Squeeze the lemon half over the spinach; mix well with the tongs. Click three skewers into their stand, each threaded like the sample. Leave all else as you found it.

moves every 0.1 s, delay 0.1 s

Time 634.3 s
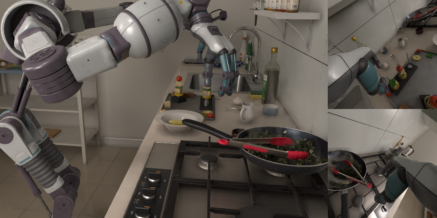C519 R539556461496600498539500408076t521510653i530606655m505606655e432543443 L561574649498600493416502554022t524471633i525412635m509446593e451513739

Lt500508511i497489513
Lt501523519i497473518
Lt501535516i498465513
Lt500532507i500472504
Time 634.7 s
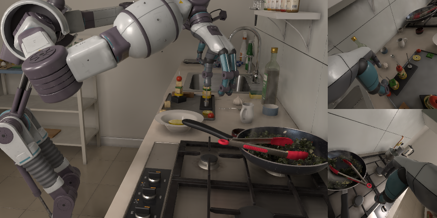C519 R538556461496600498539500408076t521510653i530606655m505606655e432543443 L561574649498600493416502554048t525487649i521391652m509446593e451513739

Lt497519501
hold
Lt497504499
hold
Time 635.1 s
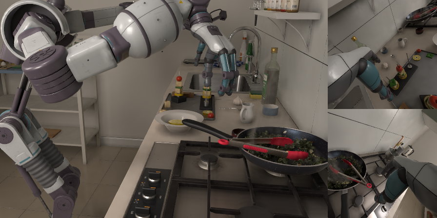C519 R538556461496600498539500408076t521510653i530606655m505606655e432543443 L561574649498600493416502554083t523512652i522371653m509446593e451513739

hold
Lt500496501
L500498500t500491502i500504501
L499496500500499500500t500488501i500507502
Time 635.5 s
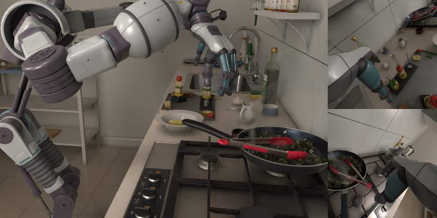C519 R538556461496600498539500408076t521510653i530606655m505606655e432543443 L561574649498600493416502554085t522513652i522370653m509446593e451513739

L495494498500498500500t500488500i500509501
L490495495499497500500t500489500i500510501
L484497492499496500500t499490500i499510500
L479499490499494501500t499490500i499510500e492490506
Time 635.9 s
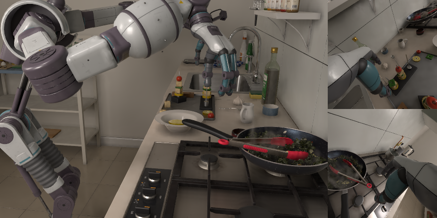C519 R539556461496600498539500408076t521510653i530606655m505606655e432543443 L559572648498600492414503552064t522498653i522381655m509446593e450512740

L476501488499493501500t500489500i500510500e493490505
L475504487499493501500t500489500i500510500e493492505
L474506487499492501500t500490500i500511500
L474505487499492501500t500491500i500511500
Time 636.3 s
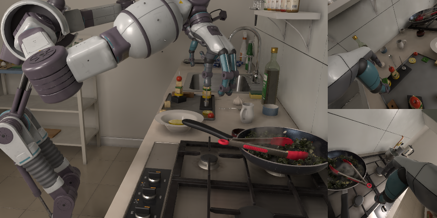C519 R538556461496600498539500408076t521510653i530606655m505606655e432544443 L548573643498600490409503542043t521484653i521396655m509446593e446508743

L474505487499492501500t500492500i500511500
L474505487498492501500t500492500i501511500
L474505487498493501500t500501500i500502500e496497503
L474506487499493502500t501497499i501505499m500500498
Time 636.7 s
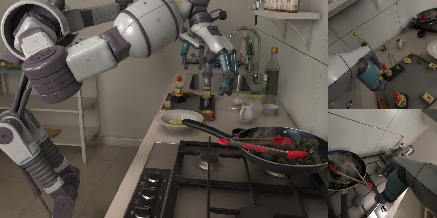C519 R538556461496600498539500408076t521510653i530606655m505606655e432544443 L537575637499599488405503530026t521474653i522410655m509446593e444508745

L474505487499492502500t501500500i500503500m499500500
L474505486499492501500t500496500i500504500
L474505487499492501500t500497500m500500501
L474505487499493501500i501503500e502499498
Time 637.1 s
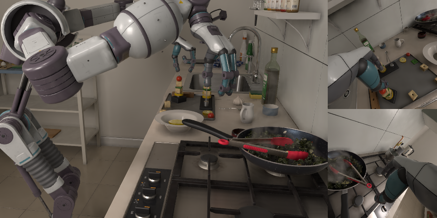C519 R538556461496600498539500408076t521510653i530606655m505606655e432544443 L526578631499599486402502519023t522473653i522413655m508446592e444508745

L474505487499493501500t499500500i500501500e503499497
L474506487499492501500t499500500i500501500e505499495
L475508488499493502500t500496499i500504499m500500499
L478509489499494501500t501500500i500501500m500500501
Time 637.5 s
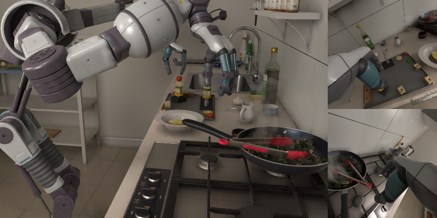C519 R538556461496600498539500408076t521510653i530606655m505606655e432544443 L515580626500599484400501508021t521471653i523414655m509446592e445508743

L482513491499495501500t500500501i500499500
L487518493500496501500t500501501
L493523496500498501500
L497527498e505513497
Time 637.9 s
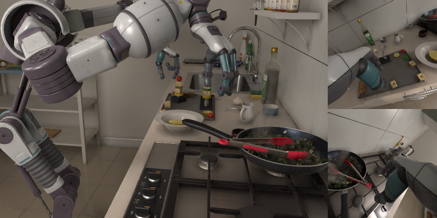C519 R538556461496600498539500408076t521510653i530606655m505606655e432544443 L509585623500598483400500501021t521471653i523414655m509446593e448511742

L499528500e504513498
L500527500e504515498
L500526500e504516497
L500520499e503513498
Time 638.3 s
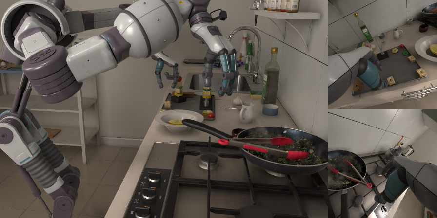C519 R538556461496600498539500408076t521510653i530606655m505606655e432544443 L508598622499599483400499501021t522471654i523414655m509446593e450519741

L500515500e502509498
L500510500
L500504500
hold
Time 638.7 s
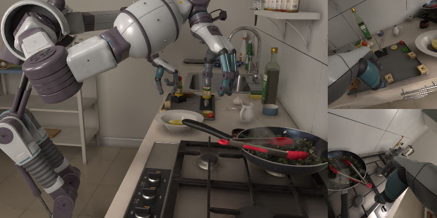C519 R538556461496600498539500408076t521510653i530606655m505606655e432544443 L508603622500598483400500501021t522471654i523414655m509446593e450521741

hold
hold
L501510496500499500500
L501519493
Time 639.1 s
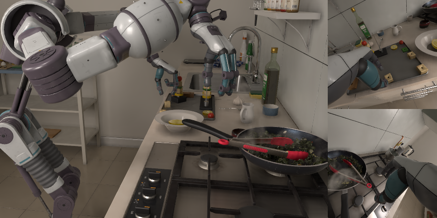C519 R538556461496600498539500408076t521510653i530606655m505606655e432544443 L508604622500598483400500501021t522471654i523414655m509446593e451523740

L501525493
L501523496e505514495
L500517498e503509497
L500507500e501504499
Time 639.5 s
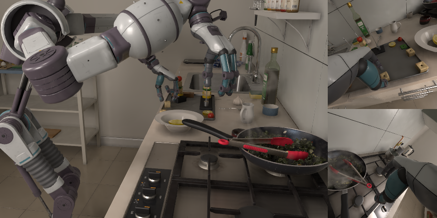C519 R539556461496600498539500408076t521510653i530606655m505606655e432544443 L508614620499599483400499500021t522471654i523414655m509446593e454529737

Le500501500
L499501500
hold
Lt500497500i500501500
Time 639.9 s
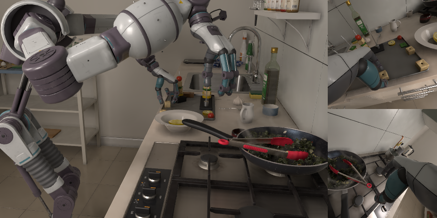C519 R538556461496600498539500408076t521510653i530606655m505606655e432544443 L508615620500598483400500500021t522471654i523414655m509446593e454529737

Lt500494500i500504500
Lt500494500
Lt499495500i500504500
Lt500495500i501504500
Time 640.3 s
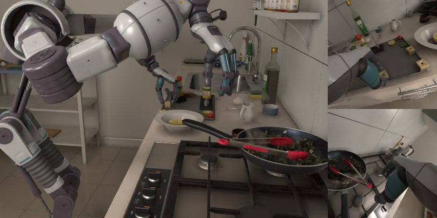C519 R538556461496600498539500408076t521510653i530606655m505606655e432544443 L508615620500598483400500500014t522465654i523417655m509446593e454529737

Lt500499500i500501500
Lt501496499i501503499m500500499
Lt501493498i501507498m500500496
Lt501491497i501509498
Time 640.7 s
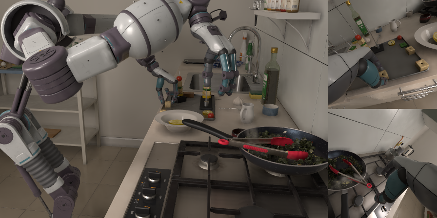C519 R538556461496600498539500408076t521510653i530606655m505606655e432544443 L508615620500598483400500500012t521464654i523418655m509446593e454529737

Lm500500496
Lt501491498i501509498m500500496
Lm500500496
Lm500500496
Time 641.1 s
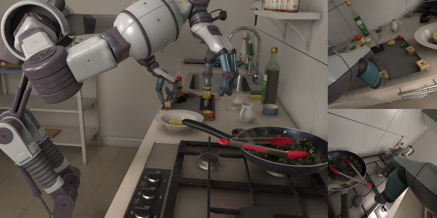C519 R538556461496600498539500408076t521510653i530606655m505606655e432544443 L508615620500598483400500500011t522463653i523419655m509446587e454529737

hold
Lm500500496
hold
Lm500500496
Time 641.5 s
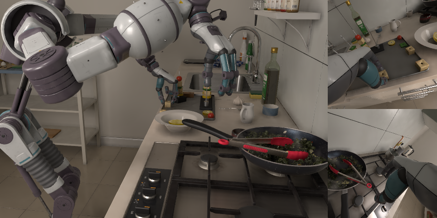C519 R538556461496600498539500408076t521510653i530606655m505606655e432544443 L508615620500598483400500500010t522463653i523419655m509446583e454529737

hold
L500494500m500499498
L501487500
L503475502e497483503
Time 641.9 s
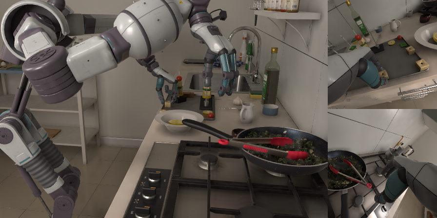C519 R539556461496600498539500408076t521510653i530606655m505606655e432544443 L508613620500598483400500500011t522463653i523419655m509445579e453528738

L505467503500501500500e495477504
L513461507500502500500e492473507
L522462512500503500500e490474508
L532466519500504500500e488477509
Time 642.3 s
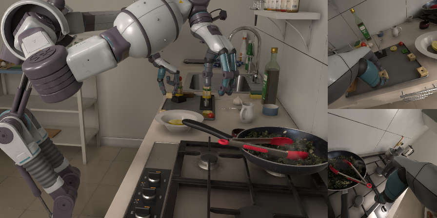C519 R538556461496600498539500408076t521510653i530606655m505606655e432544443 L512599622500598483400500502011t522463653i523419655m509445579e450518740

L540470523500506500500e488481509
L544474525500506500500e491485506
L545475526500506500500e494487503
L546473525499506500500e496488501
